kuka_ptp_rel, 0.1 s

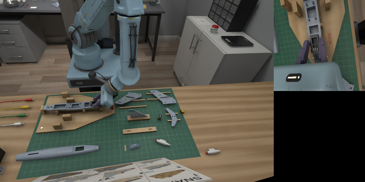R joints -39 39 -8 135 -63 53 -26, 363 53 57, 0 -72 -69, -100 0 0, 27. Torso joints 525. Base. Camera 853 137 583, -70 14 -70, 14 99 6

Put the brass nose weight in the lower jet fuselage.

PTP_REL {A1 -0.29, A2 -1.09, A3 0.16, A4 -0.05, A5 0.13, A6 1.08, A7 -1.30}
